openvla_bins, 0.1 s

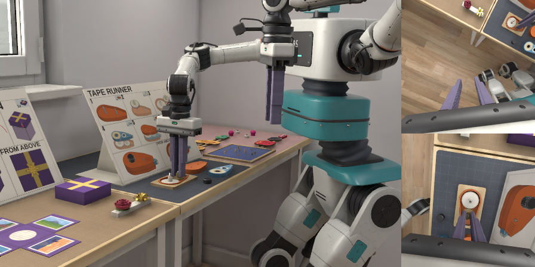R -66 115 1453, -2 98 19, -86 -11 49, 13. L 164 -37 1110, -2 98 20, -8 -20 98, 38. Base. Camera 423, 2 -98 -19

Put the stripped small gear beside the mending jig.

130 119 123 128 128 128 0 128 128 128 128 128 128 76 128 128 128
